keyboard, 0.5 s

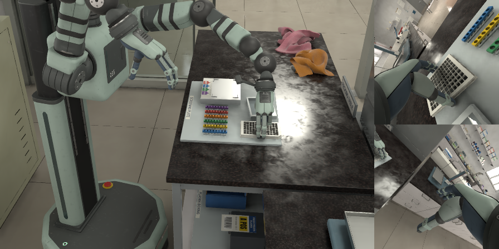R -80 450 900, 0 100 0, 95 0 -31, 81, tips 13 -10 103, 18 89 104, 3 90 105, -11 90 102. L 223 774 1197, 4 100 -2, 9 2 100, 79, tips 12 8 104, 20 -83 105, 5 -84 105, -8 -35 50. Base. Camera 797, 0 54 84, 100 1 0

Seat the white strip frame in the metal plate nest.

L> a18 r43 w45 k1 q17 x15
